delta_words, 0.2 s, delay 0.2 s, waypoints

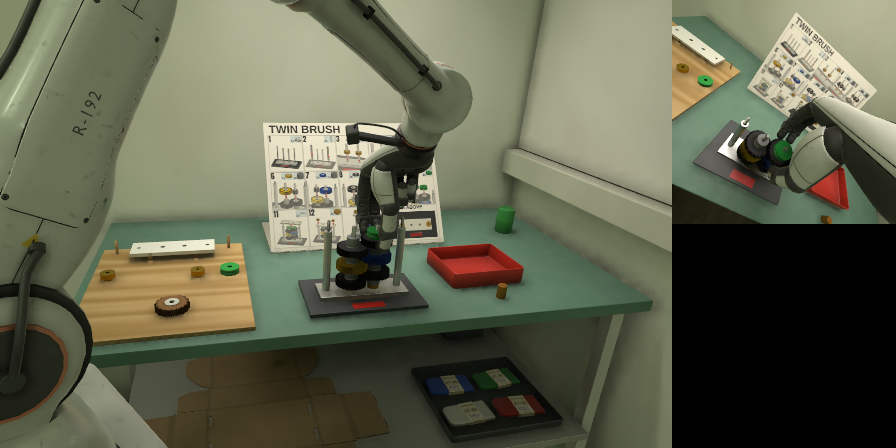R 90 329 820, 0 100 0, -23 0 97, 57, tips 21 28 177, 34 106 178, 9 106 178, -14 60 80, -31 59 72. Base. Camera 459, 2 36 93, 100 -5 0

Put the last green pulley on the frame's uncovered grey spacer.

R left 3 up 40 away 1 tipaway 0 close 9t500504499i500497500m500498499r500497513l501496510 B501500500
